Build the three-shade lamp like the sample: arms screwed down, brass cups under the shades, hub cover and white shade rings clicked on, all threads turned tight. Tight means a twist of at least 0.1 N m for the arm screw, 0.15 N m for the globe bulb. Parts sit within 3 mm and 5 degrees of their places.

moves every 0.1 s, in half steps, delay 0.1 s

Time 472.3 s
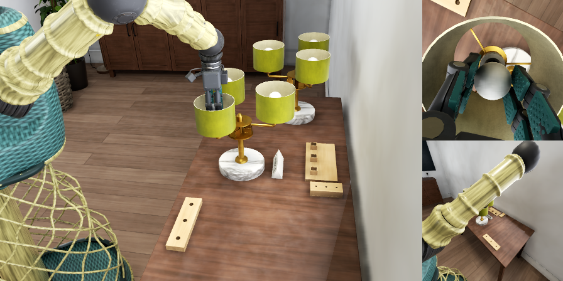C533 R493657543500600501520499598042e452541446

R498500502500610500500
R498500502500610500500e484452546
R498500502498610500500
R498500502498610500500e482450558
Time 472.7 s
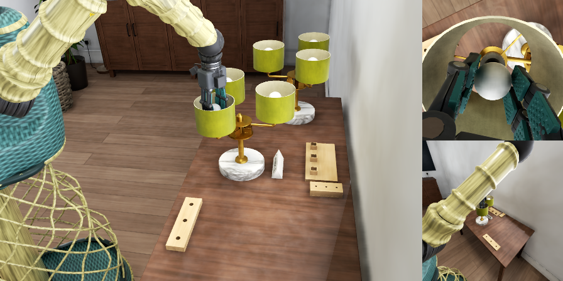C533 R493657543500600501585499552042e449531454

R498500504498610500500
R500500504500610500500
R500500502500612500500e474452572
R500500502498612500500
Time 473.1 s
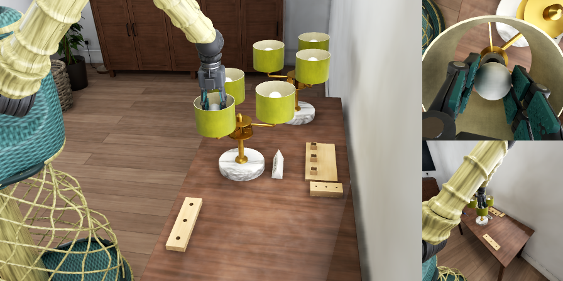C533 R493657543500600501596500472042e444520467

R500500502498610500500
R500500504498610500500
R500500502498610500500e472466586
R500500502498610500500
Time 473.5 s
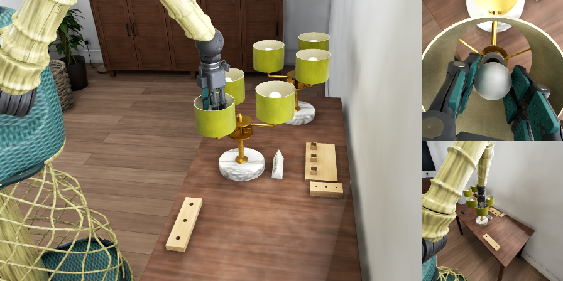C533 R493657543499600500544500410042e438510485

R500500502498610498500
R500500502498610498500
R502500502498610498500e470484588
R502500500498610500500
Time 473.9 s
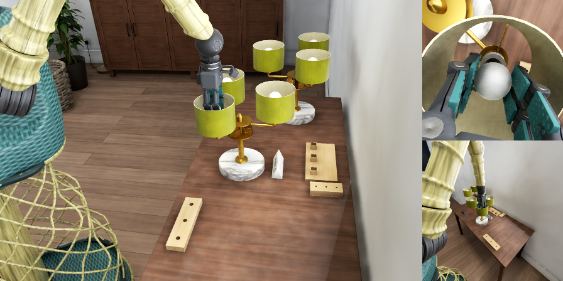C533 R493658544500600501464501407042e431505503

R502500500498610500500
R500500500498610500500
R500500500498610500500
R500500500498610500500e472506588
